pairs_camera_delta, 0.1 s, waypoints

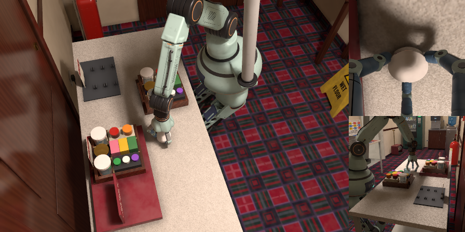R -49 86 1424, 0 56 83, 100 5 -3, 57, tips 0 -35 146, 33 20 146, -31 18 146. Base. Camera 1260, 0 -55 -83

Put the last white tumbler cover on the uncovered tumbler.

position x=+0 y=-13 z=-19 rotation rx=+0.3 ry=+0.2 rz=+0.5 grip=-14 thumb thumb_x=+0 thumb_y=+8 thumb_z=-2 index index_x=-10 index_y=-6 index_z=-2 middle middle_x=+10 middle_y=-6 middle_z=-3 | base forward=+0 left=+0 turn_left=+0.0
